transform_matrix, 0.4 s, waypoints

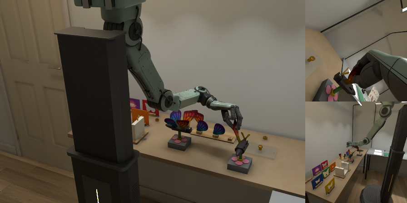R 522 -337 185, -44 -51 -74, 6 -84 55, 0, tips 18 48 147, 30 63 150, 7 64 149, -14 52 67. Base. Camera -949 -669 1015, 80 43 -42, 46 -89 -4
matrix: 0.895 0.060 -0.442 0.522 -0.197 -0.835 -0.513 -0.337 -0.400 0.546 -0.736 0.185; gripper: 0.000; thumb: 0.018 0.048 0.147; index: 0.030 0.063 0.150; middle: 0.007 0.064 0.149; ring: -0.014 0.052 0.067
base: 0.000 0.000 0.000

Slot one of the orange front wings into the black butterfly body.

matrix: 0.908 0.002 -0.419 0.518 -0.247 -0.805 -0.539 -0.336 -0.338 0.593 -0.731 0.186; thumb: 0.023 0.071 0.138; index: 0.027 0.048 0.144; middle: 0.007 0.052 0.143
